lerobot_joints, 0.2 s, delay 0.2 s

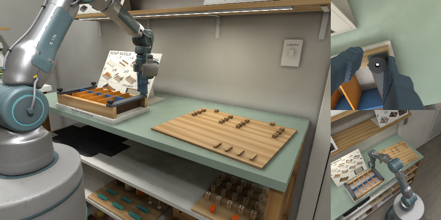R joints 11 29 91 0 60 -144, 596 -114 100, 0 0 -100, -73 -68 0, 38. Torso joints 104. Base. Camera -398 -600 359, 89 34 -30, 35 -94 1
{"j1.pos": 11.5, "j2.pos": 29.0, "j3.pos": 91.4, "j4.pos": 0.2, "j5.pos": 59.7, "j6.pos": -144.4, "grip.pos": 42, "t1.pos": 104.1, "forward.pos": 0.0, "left.pos": 0.0, "turn_left.pos": 0.0}

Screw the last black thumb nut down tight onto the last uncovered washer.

{"j1.pos": 11.5, "j2.pos": 28.9, "j3.pos": 91.5, "j4.pos": 0.2, "j5.pos": 59.5, "j6.pos": -144.1, "grip.pos": 2, "t1.pos": 104.1, "forward.pos": 0.0, "left.pos": 0.1, "turn_left.pos": 0.0}
